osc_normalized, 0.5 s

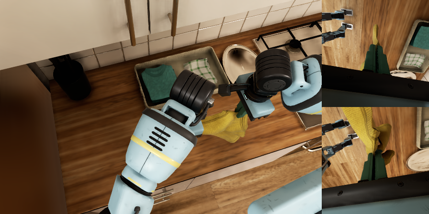R 472 13 1292, -1 5 -100, 100 -1 -1, 3. L 470 188 1301, -1 1 -100, 100 -7 -1, 2. Base. Camera 265 317 1944, 40 -13 -91, -29 -96 1

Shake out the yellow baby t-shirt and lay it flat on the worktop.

[0.001, -0.011, 0.050, -0.069, -0.008, 0.000, 1.00, -0.005, 0.007, -0.004, -0.016, 0.005, 0.083, 1.00, 0.000, 0.000, 0.000]
